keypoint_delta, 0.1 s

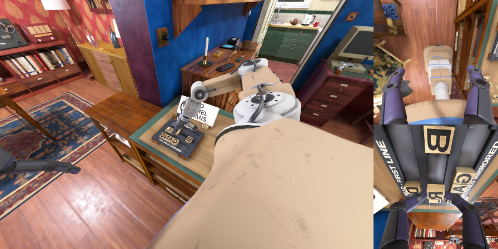R -59 544 492, -35 91 22, -53 0 -85, 31, tips 0 -24 146, 0 23 146. L -295 272 63, 0 100 0, 53 0 85, 126, tips 0 75 146, 0 -74 147. Base. Head -58 45. Camera 611, 0 71 70, 100 0 0

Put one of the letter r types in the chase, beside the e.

R500513500492500488507500513t500514496i500480493 L500500500 B500500500
